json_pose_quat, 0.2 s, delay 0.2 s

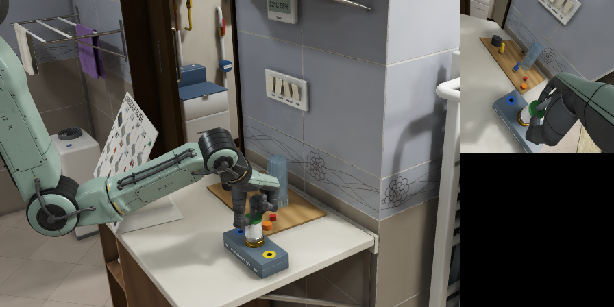R 565 -93 102, 0 0 -100, 94 34 0, 21, tips 22 29 129, 23 83 130, 8 54 76, -14 52 67. Base. Camera 6 -1056 753, 43 81 -39, 87 -49 -7
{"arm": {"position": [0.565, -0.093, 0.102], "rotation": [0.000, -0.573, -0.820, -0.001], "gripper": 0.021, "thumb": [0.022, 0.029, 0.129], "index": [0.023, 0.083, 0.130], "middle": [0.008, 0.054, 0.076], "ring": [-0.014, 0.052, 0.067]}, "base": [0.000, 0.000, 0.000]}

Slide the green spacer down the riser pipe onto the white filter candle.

{"arm": {"gripper": 0.024, "thumb": [0.022, 0.026, 0.129], "index": [0.023, 0.085, 0.131]}}
